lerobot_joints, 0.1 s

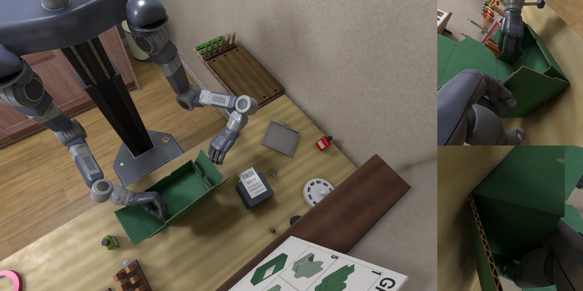R joints 43 0 -44 90 60 -46 -141, 531 -79 49, 89 5 -46, -6 100 0, 0, tips 14 40 125, 21 52 125, 4 52 125, -12 53 121, -28 50 110. L joints 31 28 -8 88 57 -109 -89, 475 232 135, 25 -16 -95, -10 98 -19, 29, tips 15 -25 125, 21 -69 126, 4 -69 125, -12 -70 122, -27 -72 110. Torso joints 659. Base. Camera 715 -14 953, -30 30 -90, 58 81 7
{"right_j1.pos": 43.0, "right_j2.pos": 0.1, "right_j3.pos": -44.5, "right_j4.pos": 89.7, "right_j5.pos": 59.8, "right_j6.pos": -46.2, "right_j7.pos": -141.2, "right_grip.pos": 0, "right_thumb_x.pos": 14.0, "right_thumb_y.pos": 40.2, "right_thumb_z.pos": 124.8, "right_index_x.pos": 21.5, "right_index_y.pos": 52.5, "right_index_z.pos": 124.7, "right_middle_x.pos": 4.1, "right_middle_y.pos": 52.1, "right_middle_z.pos": 124.7, "right_ring_x.pos": -12.0, "right_ring_y.pos": 52.6, "right_ring_z.pos": 120.7, "right_little_x.pos": -27.6, "right_little_y.pos": 49.8, "right_little_z.pos": 109.5, "left_j1.pos": 31.5, "left_j2.pos": 28.2, "left_j3.pos": -7.8, "left_j4.pos": 88.1, "left_j5.pos": 57.5, "left_j6.pos": -108.6, "left_j7.pos": -88.9, "left_grip.pos": 30, "left_thumb_x.pos": 14.9, "left_thumb_y.pos": -24.7, "left_thumb_z.pos": 124.8, "left_index_x.pos": 21.0, "left_index_y.pos": -68.8, "left_index_z.pos": 125.5, "left_middle_x.pos": 4.2, "left_middle_y.pos": -69.1, "left_middle_z.pos": 125.3, "left_ring_x.pos": -12.3, "left_ring_y.pos": -69.7, "left_ring_z.pos": 121.6, "left_little_x.pos": -27.3, "left_little_y.pos": -72.4, "left_little_z.pos": 109.5, "t1.pos": 658.9, "forward.pos": 0.0, "left.pos": 0.0, "turn_left.pos": 0.0}

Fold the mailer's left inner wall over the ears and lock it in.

{"right_j1.pos": 43.1, "right_j2.pos": -0.3, "right_j3.pos": -44.4, "right_j4.pos": 88.6, "right_j5.pos": 60.9, "right_j6.pos": -45.8, "right_j7.pos": -142.8, "right_grip.pos": 0, "right_thumb_x.pos": 20.9, "right_thumb_y.pos": 72.8, "right_thumb_z.pos": 108.0, "right_index_x.pos": 19.7, "right_index_y.pos": 37.4, "right_index_z.pos": 117.7, "right_middle_x.pos": 4.7, "right_middle_y.pos": 43.4, "right_middle_z.pos": 120.9, "right_ring_x.pos": -11.8, "right_ring_y.pos": 50.9, "right_ring_z.pos": 120.2, "right_little_x.pos": -27.3, "right_little_y.pos": 50.6, "right_little_z.pos": 109.5, "left_j1.pos": 27.5, "left_j2.pos": 27.7, "left_j3.pos": -9.6, "left_j4.pos": 89.6, "left_j5.pos": 58.6, "left_j6.pos": -106.1, "left_j7.pos": -90.6, "left_grip.pos": 31, "left_thumb_x.pos": 15.4, "left_thumb_y.pos": -24.5, "left_thumb_z.pos": 125.0, "left_index_x.pos": 21.0, "left_index_y.pos": -69.0, "left_index_z.pos": 125.6, "left_middle_x.pos": 4.3, "left_middle_y.pos": -69.4, "left_middle_z.pos": 125.8, "left_ring_x.pos": -12.3, "left_ring_y.pos": -69.7, "left_ring_z.pos": 121.6, "left_little_x.pos": -27.2, "left_little_y.pos": -72.6, "left_little_z.pos": 109.4, "t1.pos": 658.4, "forward.pos": -0.1, "left.pos": 0.0, "turn_left.pos": 0.0}
